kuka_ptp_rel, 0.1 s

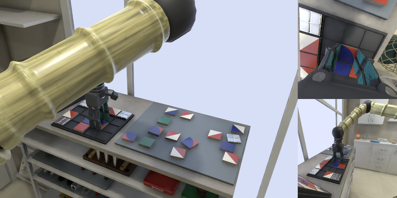R joints 116 42 40 104 -76 -56 -23, 732 -271 30, 0 0 -100, -95 30 0, 48. Torso joints 675. Camera -93 -598 630, 86 13 -50, 15 -99 1

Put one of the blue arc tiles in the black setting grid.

PTP_REL {A1 -0.05, A2 -0.03, A3 0.03, A4 -0.06, A5 0.07, A6 -0.02, A7 -0.05}
GRIP(57.7)
